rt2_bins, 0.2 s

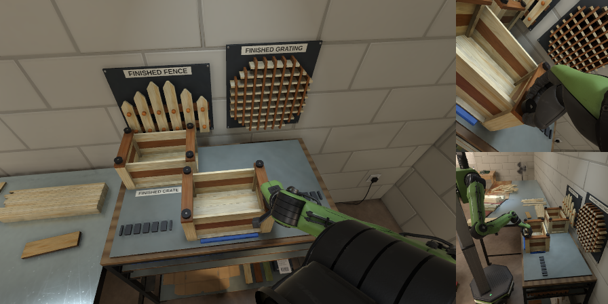R 332 -373 1041, -4 -22 -97, 92 -39 5, 23, tips 15 26 124, 24 64 125, 6 64 125, -10 41 65. Base. Head -35 47. Camera 115 -46 1685, 56 -39 -73, -58 -82 0

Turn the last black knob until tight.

0 128 128 128 133 127 111 233 128 129 128 128 126 128 128 127 128 128 128 127 128 128 128 128 128
